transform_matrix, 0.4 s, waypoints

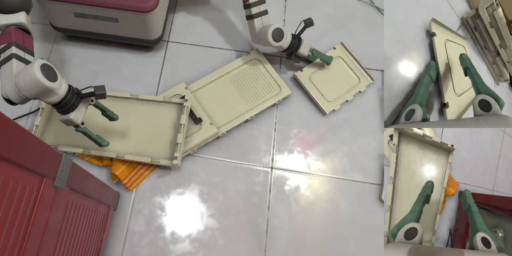R 570 134 213, 16 52 -84, 99 -5 15, 60. L 165 723 40, -3 88 -48, 44 44 78, 49. Camera 805 394 1003, -33 -5 -94, -16 99 0
right matrix: -0.041 0.987 0.156 0.570 0.855 -0.046 0.517 0.134 0.517 0.155 -0.842 0.213; gripper: 0.060
left matrix: -0.895 0.445 -0.026 0.165 0.193 0.439 0.877 0.723 0.402 0.781 -0.479 0.040; gripper: 0.049

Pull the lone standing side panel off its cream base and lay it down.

right matrix: -0.041 0.987 0.156 0.570 0.855 -0.046 0.516 0.135 0.516 0.155 -0.842 0.213
left matrix: -0.897 0.440 -0.034 0.126 0.184 0.443 0.877 0.688 0.401 0.781 -0.479 0.078; gripper: 0.058
